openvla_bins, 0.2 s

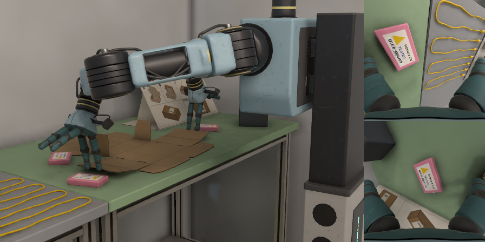R 84 -22 1869, 25 77 58, -45 63 -63, 112, tips 19 -94 113, 19 90 116, -19 91 116, -19 -94 113. L -280 105 1267, -24 94 -23, -44 -32 -84, 112, tips 19 94 113, 19 -93 115, -19 -90 117, -19 95 113. Base. Camera 417, 0 -98 -20

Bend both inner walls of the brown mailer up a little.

126 119 122 128 128 128 255 128 128 128 128 127 130 128 129 126 128 128 128 130 118 130 128 128 128 255 128 128 128 128 128 128 128 127 127 128 128 128 128 128 128
